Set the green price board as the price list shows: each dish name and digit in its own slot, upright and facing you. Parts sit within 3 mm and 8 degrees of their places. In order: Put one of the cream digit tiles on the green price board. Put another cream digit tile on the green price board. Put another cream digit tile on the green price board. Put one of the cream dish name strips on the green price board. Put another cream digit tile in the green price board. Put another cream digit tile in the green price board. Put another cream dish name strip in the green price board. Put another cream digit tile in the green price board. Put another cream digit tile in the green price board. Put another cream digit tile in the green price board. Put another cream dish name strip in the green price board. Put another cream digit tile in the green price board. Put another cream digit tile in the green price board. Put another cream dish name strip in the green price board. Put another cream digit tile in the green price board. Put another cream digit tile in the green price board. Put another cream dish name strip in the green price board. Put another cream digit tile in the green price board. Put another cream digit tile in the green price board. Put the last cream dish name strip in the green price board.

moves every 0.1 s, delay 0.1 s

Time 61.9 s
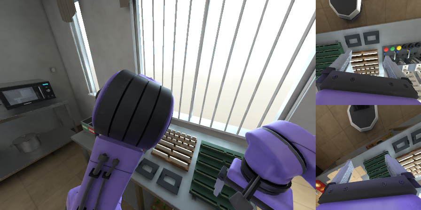C526 R549593284500600500432500573094e595545214 L482595365500600500432500573094e489520284 E547525

hold
B500500506
B500500520
L499500500 B500500538
R498500501 B500500553
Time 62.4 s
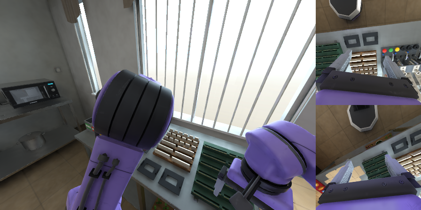C526 R549593284500600500432500573094e594545212 L482595365500600500432500573094e489520284 E547525

L497501501 B500500561
L497500501 B500500560
B500500551
B500500537
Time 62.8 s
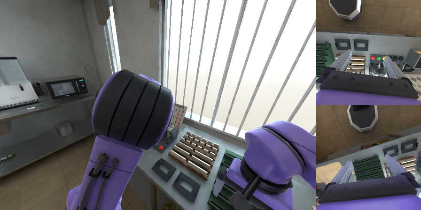C526 R549593284500600500432500573094e595545211 L482596365500600500432500573094e490520283 E547525

L502499498 B500500518
L503499499 B506500501
R502500499 L503500499 B520500490
B535499485
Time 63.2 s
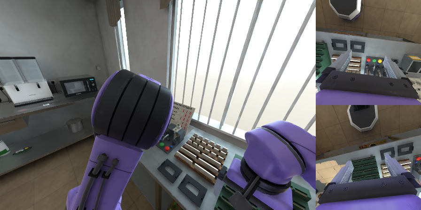C526 R549593284500600500432500573094e596545214 L482595365501600501432500573094e489520284 E547525

B547499480
B554499478
L504501503 B556499479
B551499479
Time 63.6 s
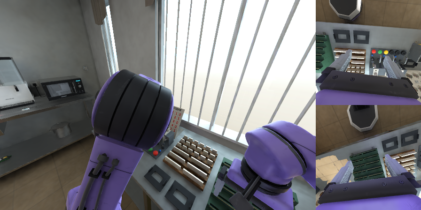C526 R549593284500600500432500573094e592544212 L482596365500600500432500573094e485520281 E547525

B542499483
L496498496 B528500489
B512500495
B502500490
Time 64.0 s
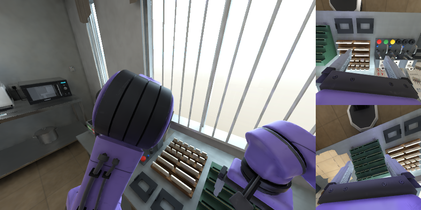C526 R549594283499600500432500573094e593544212 L482596365500600500432500573094e487520283 E547525

B499500476
L499498498 B499500459
R504501499 L505500500 B499500445
B500500436
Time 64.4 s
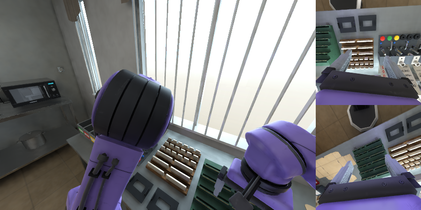C526 R549593284500600500432500573094e596545216 L482595365501600500432500573094e489520284 E547525

L504500500 B500500432
B500500433
L498499498 B500500440
B500500451
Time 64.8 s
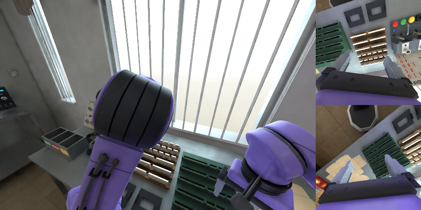C526 R549593284500600500432500573094e595545216 L482595365500600500432500573094e487520284 E547525

B500500466
L499501501 B500500483
hold
R498499501 L496500501
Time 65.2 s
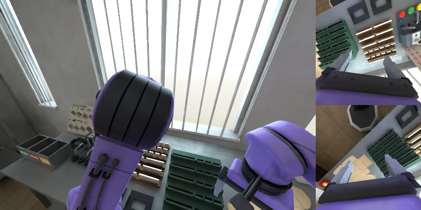C526 R549593284500600500432500573094e595545214 L482595365500600500432500573094e488520284 E547525

hold
hold
hold
hold
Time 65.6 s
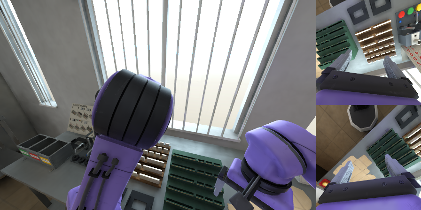C526 R549593284500600500432500573094e595545214 L482595365500600500432500573094e489520284 E547525

E498512
E494539
E489570
E485590
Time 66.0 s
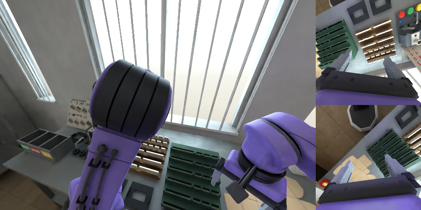C531 R548591285500600500431500572094e595543215 L480594365500600500431500573094e488518284 E547530

E485588
E489564
hold
hold
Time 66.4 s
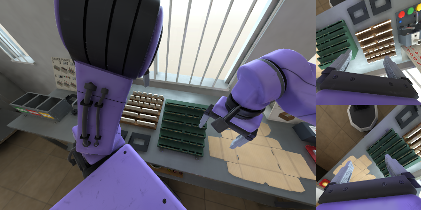C550 R545584290500600500427500568094e596535224 L472586366500600500427500568094e484511286 E543549

hold
hold
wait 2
R500500495 L497499503499501502500
R500500489 L493499508498503504500
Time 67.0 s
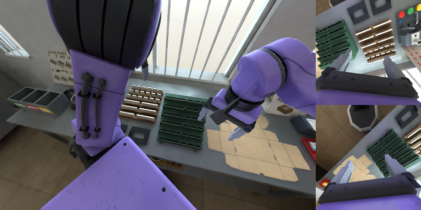C552 R544583291500600500427500568094e596535225 L471585367500600500427500568094e484510286 E543551

R501500478 L487498516496506509500
R501500468 L481497524495510513500
R502500457 L475495533492513517500
R502500449 L470494539490515519500
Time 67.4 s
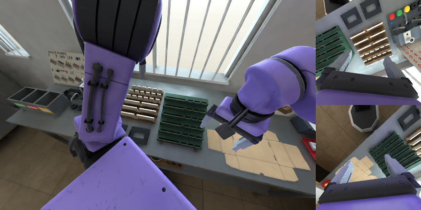C552 R545583284500600500427500568094e599535219 L467585372490599496432496573094e484512293 E543551

R502499448 L470494539489515520500e502524549
R501500452 L472494536490513518500e502525544
R501500461 L477495530491511515500
R501500468 L481495524492509512500
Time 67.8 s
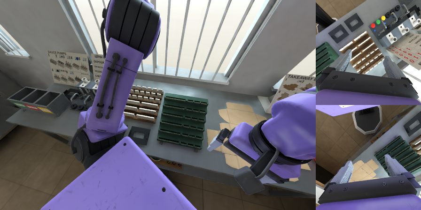C552 R546583263500600501427499568094e605536206 L455582387463592486449493586094e484519311 E543551

R500499478 L487497516495506508500
R500500486 L492498510497504505500
R500500493 L496499505499502503500
hold
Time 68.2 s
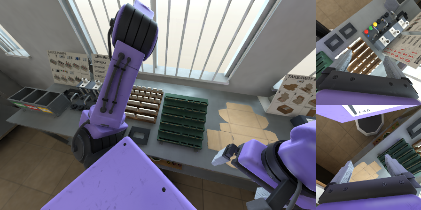C552 R546583256500600501427500568094e607538199 L450581393454587482456495590094e483525319 E543551

hold
hold
hold
L501503501498504499500
L502507504496508498500
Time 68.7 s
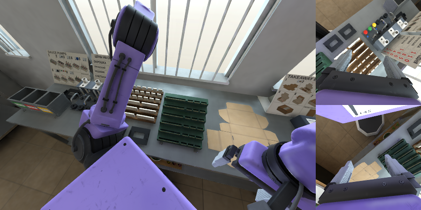C552 R546583255500600500427500568094e607538199 L450581393453586483457495590094e483525320 E543551

L504514508492517495500
L506521512488525493500
L509529515484535491500
L511535518481542489500
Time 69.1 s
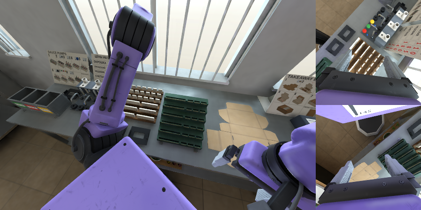C552 R546583255500600500427500568094e607538199 L451584395454587483470503595094e481526322 E543551

L512538520480547489500e487512518
L511538521481548489500e487515519
L512539521481549489500e487517519
L512539520482549489500e486519519
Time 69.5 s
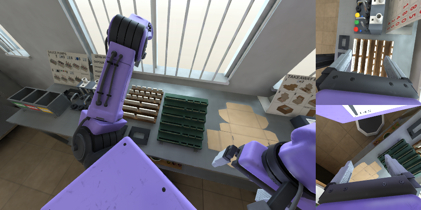C552 R546583255500600500427500568094e607538199 L455597402457589486525527593094e476531329 E543551

L512539521482549490500
L512539521483550491500
L512539521484550491500
L512538520485549491500
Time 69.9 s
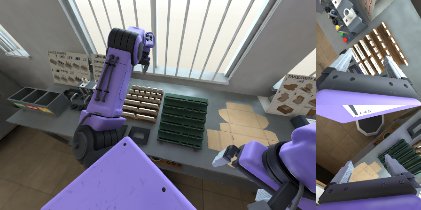C552 R546583255500600500427500568094e607538199 L459612410462592489577538551094e471539337 E543551

L510535518486546492500
L509531517488541494500
L508526514491534495500
L507521511493527496500
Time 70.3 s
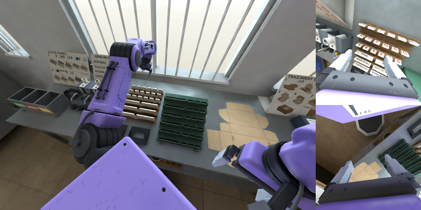C552 R546583255500600500427500568094e607538199 L464627418466594493593532482094e467550342 E543551

L504514508495519497500
L503508505497512498500
L502504502499506499500
hold
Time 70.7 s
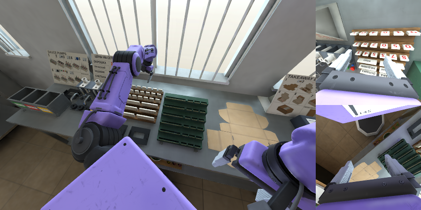C552 R546583255500600500427500568094e607538199 L466633421469595495585526454094e466557345 E543551

hold
hold
hold
L500494500500500500483
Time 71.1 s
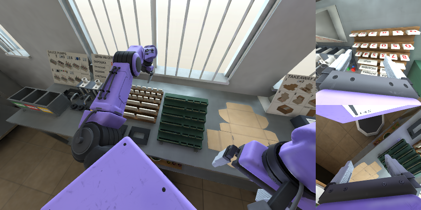C552 R546583255500600500427500568094e607538199 L466633421469595496584525453094e467557345 E543551

L500489500500500500460
L500483500501498500500
L499482500503493500488
L498486501507482499500
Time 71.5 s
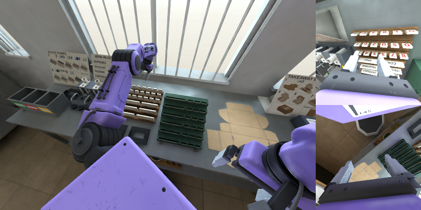C552 R546583255500600500427500568094e607538199 L466630421469595496585526453054e466556344 E543551

L497492502511470499495
L496498503514460498500
L495502503515454498500
L495505503516451497500
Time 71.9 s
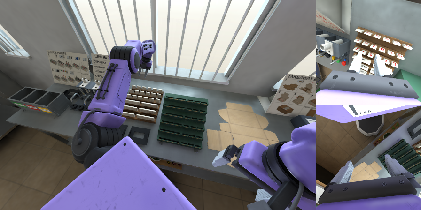C552 R546583255500600500427500568094e607538199 L465626422472596498596528495037e466553344 E543551

L495507503516451497500
L495508503515450497500e505499498
L495508503515450496500e506499499
L495509503514450496500
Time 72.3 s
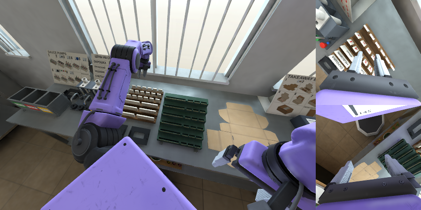C552 R546583255500600500427500568094e607538199 L463629423476597501579519559037e466552343 E543551

L495509503514450495500
L495509503513450495500
L495508503512449494500
L495508503511449494500
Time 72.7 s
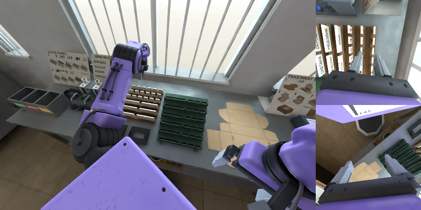C552 R546583255500600500427500568094e607538199 L461632424480598504534503594037e468552343 E543551

L495508503511449493500
L495509503510450493500
L496509503510450493500
L495509503509449493500
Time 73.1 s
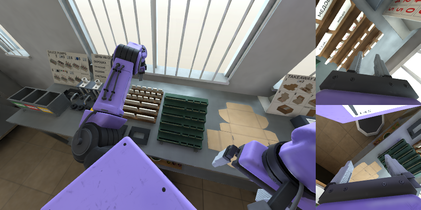C552 R546583255500600500427500568094e607538199 L459636426486599507461488591037e468552343 E543551

L495509503509449492500e505504501
L495509503508449492500
L495508503507449491500
L495508503506449491500
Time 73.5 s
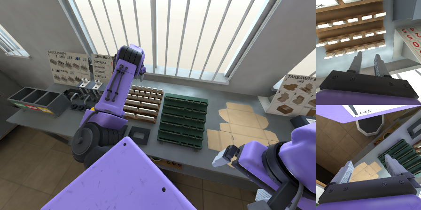C552 R546583255500600500427500568094e607538199 L457639427491599510412487546037e469554343 E543551

L495508503506449490500
L495509503506449490500
L495509503505449489500
L495509503504449489500
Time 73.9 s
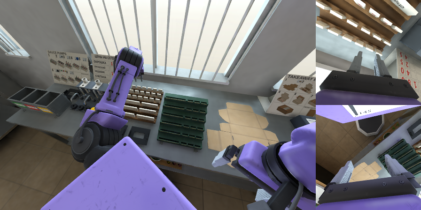C552 R546583255500600500427500568094e607538199 L455643428496599513402498481037e469556344 E543551

L495510503503449489500e499508502
L495511503503450489500e502509502
L495513503503451488500
L496513503502456489500
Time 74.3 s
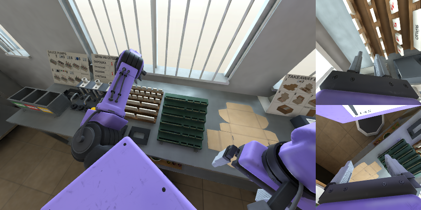C552 R546583255500600500427500568094e607538199 L454647429500599516435512425037e469559345 E543551

L496515502501462490500
L498517502501474493500
L498519501500484496500
L499517500
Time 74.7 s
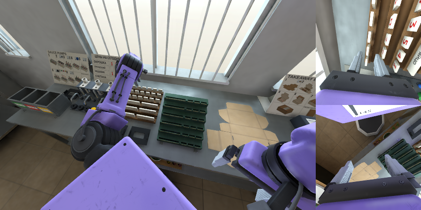C552 R546583255500600500427500568094e607538199 L452653430504598519475519405037e468562346 E543551

L500512500
L501506500
L500503499
hold
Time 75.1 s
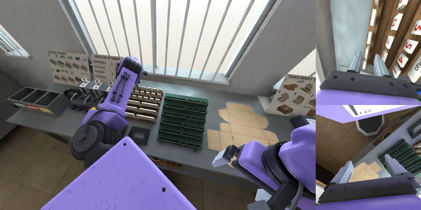C552 R546583255500600500427500568094e607538199 L452657430504598518479519404037e467566346 E543551

hold
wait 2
Le496497500
Le489494501
Le486493501
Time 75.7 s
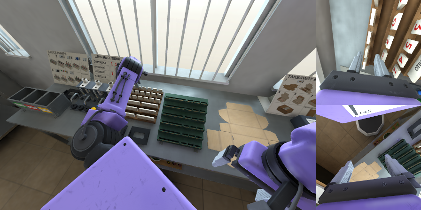C552 R546583255500600500427500568094e607538199 L452657430504598518479519404037e466566347 E543551

Le483493501
Le482493500
Le483494500
hold
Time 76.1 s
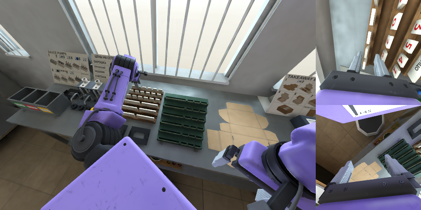C552 R546583255500600500427500568094e607538199 L452657430504598518479519404037e461563347 E543551

hold
L500500500
hold
hold
L500505501
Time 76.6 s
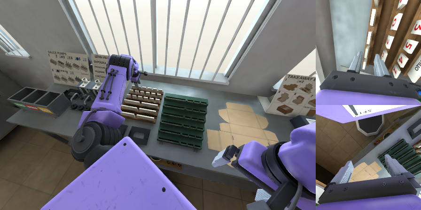C552 R546583255500600500427500568094e607538199 L452657430504598518479519404037e458563347 E543551

L500510502500499500500
L500518503
L501521504
L501519504501500500500
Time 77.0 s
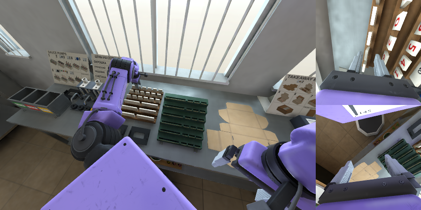C552 R546583255500600500427500568094e607538199 L452661431504598518479519404037e458566348 E543551

L501513503
L500506501
hold
hold
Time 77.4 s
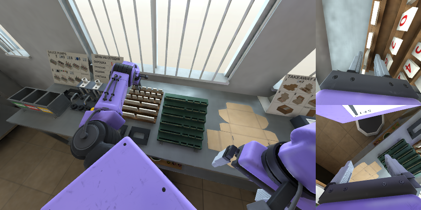C552 R546583255500600500427500568094e607538199 L452666432504598519479519404037e458572348 E543551

L500500500
L500500500500500500463
hold
hold
hold
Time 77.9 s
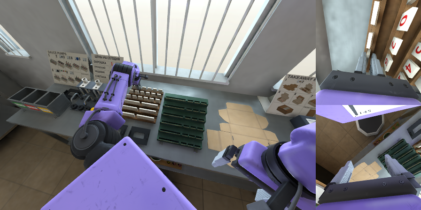C552 R546583255500600500427500568094e607538199 L452666432504598519479519404016e458572348 E543551

hold
hold
L500494499
L500487498
L501473497500501500500
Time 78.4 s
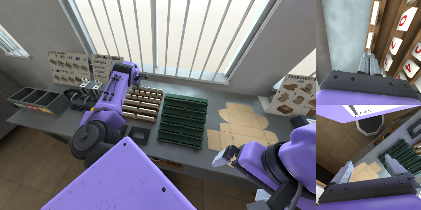C552 R546583255500600500427500568094e607538198 L452666432504598519480519404007e458572348 E543551

L504460496500503501500
L516451492500510502500
L529448488499519504500
L546453483499530506500
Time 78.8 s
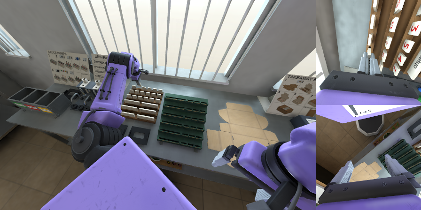C552 R546583255500600500427500568094e607538199 L456651430504598519472520406007e459560346 E543551

L559460479498539508500
L568470475498545508500
L571477473498548508500
L572481471498549508500
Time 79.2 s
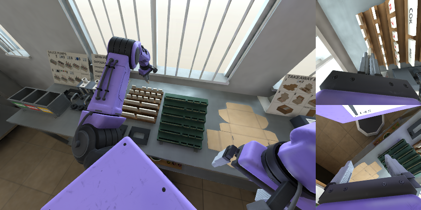C552 R546583255500600500427500568094e607538199 L477637422503599516429514431007e467545340 E543551

L572483470498549508500
L570483467498550507500
L569483464497550506500
L567483461497550506500
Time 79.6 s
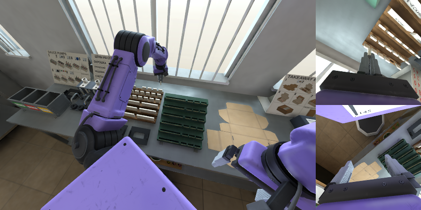C552 R546583255500600500427500568094e607538199 L504630411502599512401504488007e477539334 E543551

L565483459497550505500
L564483457498550505500
L562483455498549504500
L560483452497549504500
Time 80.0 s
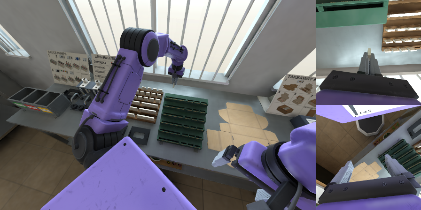C552 R546583255500600500427500568094e607538199 L528624396501600508414497551007e484535329 E543551

L558483450497549503500
L555484449497548503500
L551485451497545502500
L546488455497541502500
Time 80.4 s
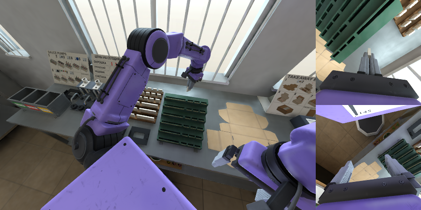C552 R546583255500600500427500568094e607538199 L550618377500600504461496592007e490534323 E543551

L541491460498536501500
L535495466498531500500
L529499472498525500500
L520505480498518500500
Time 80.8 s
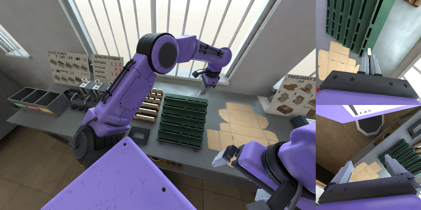C552 R546583255500600500427500568094e607538199 L565615363500600501506499600007e496535320 E543551

L513510487499512500500
L506512493
L503510497
L500507500
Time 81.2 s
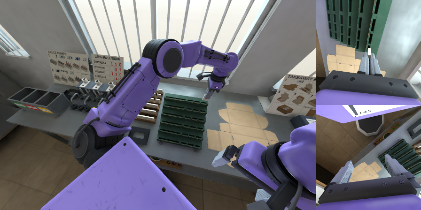C552 R546583255500600500427500568094e607538199 L570618358500600500521500598007e499538319 E543551

hold
hold
L500500500
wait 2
L500501500
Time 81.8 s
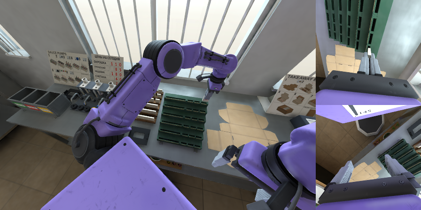C552 R546583255500600500427500568094e607538199 L570619358500600500520500598007e500539320 E543551

L499503500500501500500
L498505500
L499506500
L500506500
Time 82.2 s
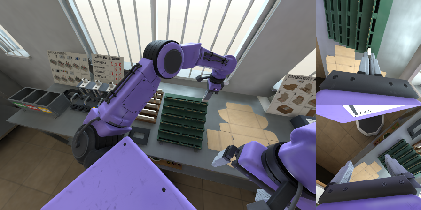C552 R546583255500600500427500568094e607538199 L569621358500600500521500598007e500539320 E543551

L500506499
L500506499
L500506499
L500506500
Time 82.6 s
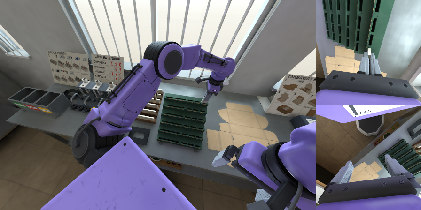C552 R546583255500600500427500568094e607538199 L569623358500600500521500598007e500540320 E543551

L500506500
L500506500
L500506500
L499505500
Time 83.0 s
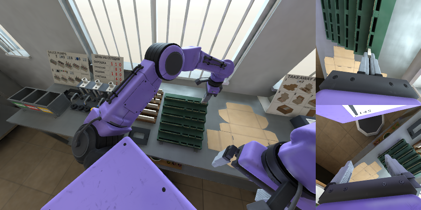C552 R546583255500600500427500568094e607538199 L570625358500600500521500598007e501541320 E543551

hold
hold
hold
L500500500500500500515
hold
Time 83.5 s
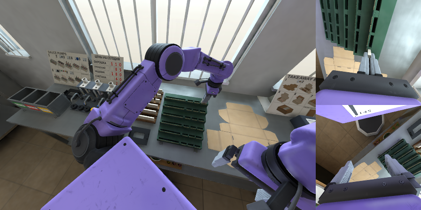C552 R546583255500600500427500568094e607538199 L569626358500600500521500598007e501541320 E543551

hold
hold
L500496500
L500491500
L499482501500498500505
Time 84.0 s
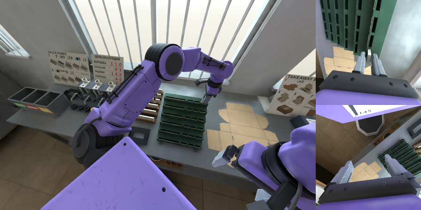C552 R546583255500600500427500568094e607538199 L569626358500600500521500598022e501541320 E543551

L496474503500496500500
L489473509500488500508
L480479516501477500500
L469492525501466499500
